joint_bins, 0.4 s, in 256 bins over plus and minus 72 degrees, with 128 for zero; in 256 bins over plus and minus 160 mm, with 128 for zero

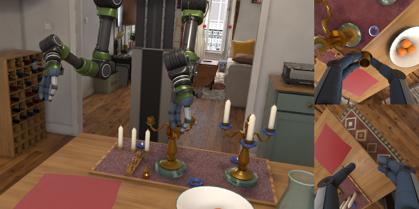R joints 21 4 117 40 -86 114, 539 -319 255, 34 -7 -94, -64 -75 -17, 51, tips 0 -35 145, 12 33 146, -12 33 146. L joints -2 26 87 -24 -80 -144, 656 246 235, 2 -1 -100, 80 60 2, 16, tips 0 15 144, 12 -18 147, -12 -19 146. Torso joints 679. Base. Camera 1687 325 632, -94 -15 -30, -18 98 6

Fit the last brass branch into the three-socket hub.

128 128 128 128 128 128 103 128 128 128 128 128 128 128 128 128 128 127 126 128 131 129 3 128 128 128 128 128 128 128 128 128 128 128 128 128
